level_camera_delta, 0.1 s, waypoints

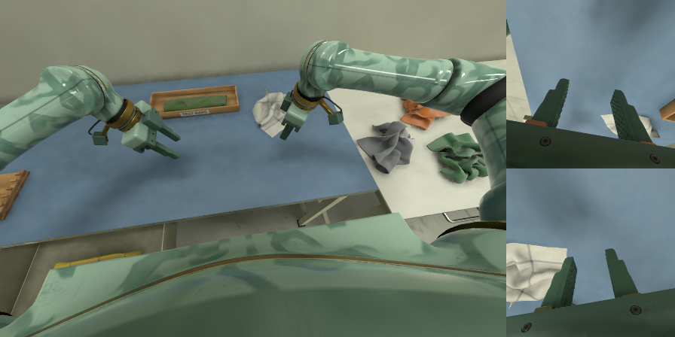R 103 396 343, -16 98 9, -44 1 -90, 36. L -222 390 282, 41 91 7, -18 0 98, 52. Base. Camera 1399, 0 88 47, 100 0 0

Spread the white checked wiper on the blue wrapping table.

R500520520500500500500 L500500500500500501500 B500500500
